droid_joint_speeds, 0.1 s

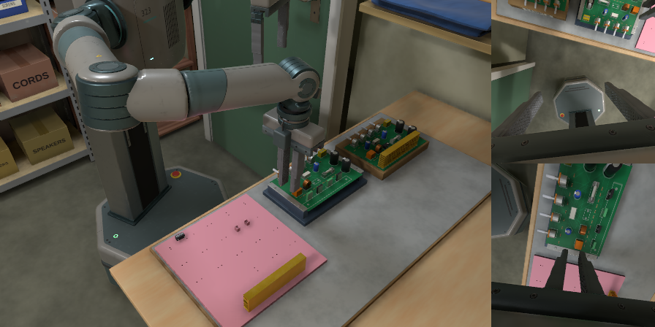R joints 101 41 -104 96 -83 84 -21, 639 -253 91, 0 -2 -100, 96 -27 0, 22. L joints 110 17 -82 109 -68 96 -85, 472 -2 265, 0 0 -100, 0 -100 0, 128. Torso joints 597. Base. Camera 910 -940 753, -37 67 -64, 88 47 -2

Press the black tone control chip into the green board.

[0.14, 0.43, -0.11, 0.56, -0.18, 0.08, -0.96, 0.74, 0.00, 0.00, 0.00, 0.00, 0.00, 0.00, 0.00, 0.00, -0.002, 0.000, 0.000, 0.00]
